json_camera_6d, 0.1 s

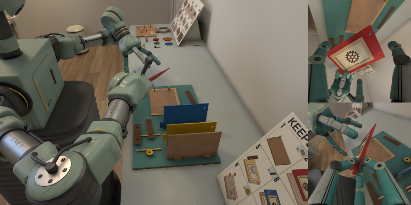R -42 -67 791, 11 -15 98, 55 83 6, 1, tips 0 -12 146, 5 4 145, -5 4 146. L -37 -134 877, 54 84 5, 64 -45 62, 142, tips 0 82 147, 71 -41 147, -71 -41 147. Base. Camera 626, -2 -79 -62
{"right": {"position": [-0.042, -0.067, 0.791], "rotation": [0.828, -0.534, -0.173, 0.550, 0.833, 0.060], "gripper": 0.001, "thumb": [0.000, -0.012, 0.146], "index": [0.005, 0.004, 0.145], "middle": [-0.005, 0.004, 0.146]}, "left": {"position": [-0.037, -0.134, 0.877], "rotation": [-0.545, 0.307, 0.780, 0.638, -0.451, 0.624], "gripper": 0.142, "thumb": [0.000, 0.082, 0.147], "index": [0.071, -0.041, 0.147], "middle": [-0.071, -0.041, 0.147]}, "base": [0.000, 0.000, 0.000]}

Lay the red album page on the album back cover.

{"right": {"position": [-0.042, -0.067, 0.791], "rotation": [0.828, -0.534, -0.174, 0.550, 0.833, 0.061], "gripper": 0.021, "thumb": [0.000, 0.010, 0.133], "index": [-0.020, -0.012, 0.125], "middle": [0.020, -0.011, 0.125]}, "left": {"position": [-0.030, -0.123, 0.878], "rotation": [-0.540, 0.318, 0.779, 0.645, -0.437, 0.626], "gripper": 0.142, "thumb": [0.000, 0.082, 0.147], "index": [0.071, -0.041, 0.147], "middle": [-0.071, -0.041, 0.147]}, "base": [0.000, 0.000, 0.000]}
